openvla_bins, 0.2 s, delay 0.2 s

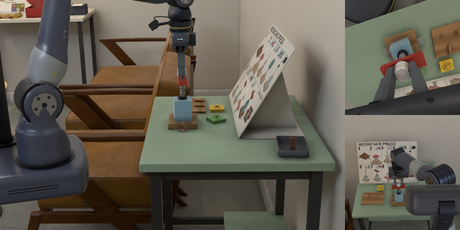R 28 -135 1589, 3 94 33, 4 -33 94, 26. Camera 566, -2 -94 -33

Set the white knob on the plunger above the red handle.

128 128 128 128 128 128 50
